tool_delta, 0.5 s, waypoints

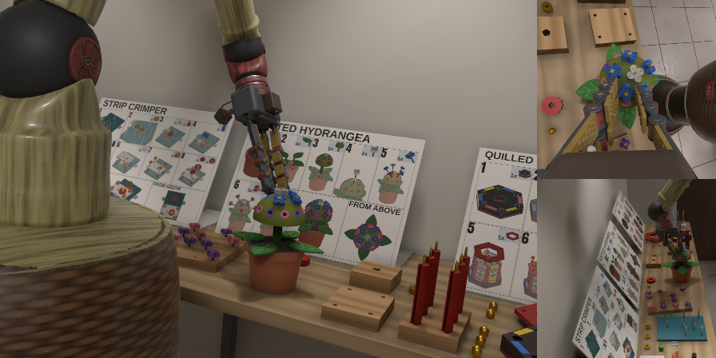R 24 224 1107, 26 84 -47, -55 -27 -79, 23. Base. Camera 412, 2 19 98, 100 -8 0

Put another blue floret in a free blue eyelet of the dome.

R499500500500500500515 B500500500
